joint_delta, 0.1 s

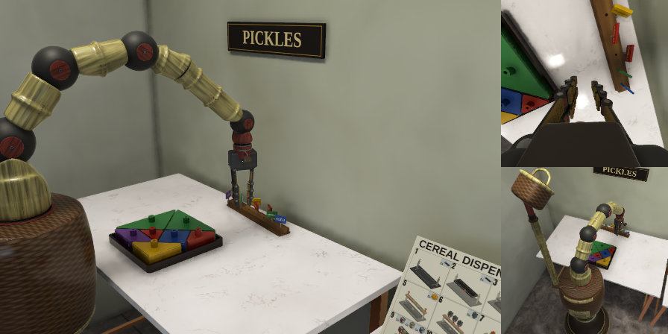R joints 24 38 33 61 0 48 -74, 671 -286 124, 0 1 -100, 76 -65 -1, 31. Torso joints 329. Base. Camera -617 -1189 757, 79 53 -31, 56 -83 -1

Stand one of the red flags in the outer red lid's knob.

R492590444406501554507489 B500500500
